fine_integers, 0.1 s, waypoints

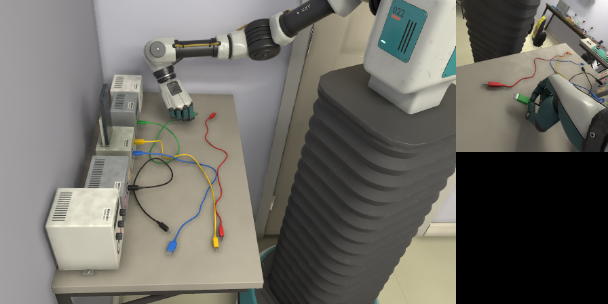R 341 -444 18, -17 -1 -99, -5 100 0, 0, tips 18 37 106, 19 52 108, 6 44 64, -10 43 57, -22 42 52. Base. Camera 797 494 786, -42 -63 -65, -87 49 9
34116,-44367,1844,756,-29680,137,0,1754,3683,10630,1938,5231,10796,640,4425,6423,-1021,4250,5730,-2206,4152,5209,0,0,0

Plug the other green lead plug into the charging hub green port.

34106,-44386,2394,761,-29712,70,0,1836,4021,10497,2004,4820,10559,641,4444,6520,-1034,4282,5753,-2114,4065,5207,23,-7,4
